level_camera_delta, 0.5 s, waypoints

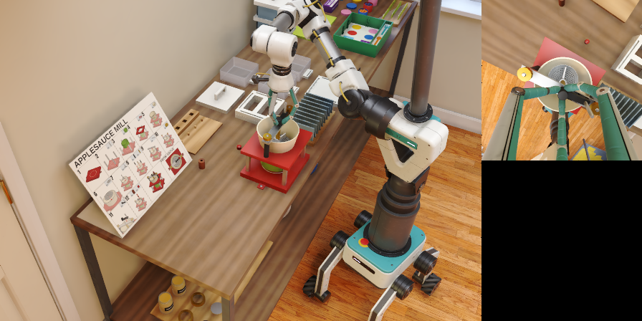R 130 1119 1376, -1 100 -1, 51 1 86, 12, tips 0 -9 196, 11 5 197, -14 9 198. Base. Camera 2119, 0 69 73, 100 0 0

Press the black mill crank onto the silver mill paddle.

R500492502501500500488t500513497i481490493m521487492 B500500500
